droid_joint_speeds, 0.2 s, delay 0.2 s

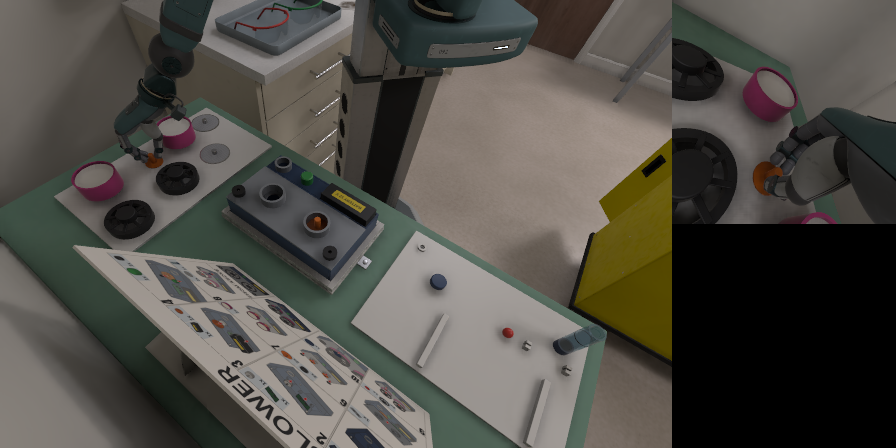R joints 89 63 85 -6 0, 83 -652 33, 0 0 -100, 1 -100 0, 12, tips 15 34 125, 24 62 125, 6 60 125. Torso joints 738. Base. Camera 716 -421 563, -54 20 -81, 26 96 6

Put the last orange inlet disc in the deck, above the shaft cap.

[0.00, 0.00, 0.00, 0.00, 0.00, 0.98, 0.000, -0.007, -0.004, 0.000, -0.021, 0.001, 0.000, 0.005, 0.001, 0.000, 0.000, 0.000, 0.00]
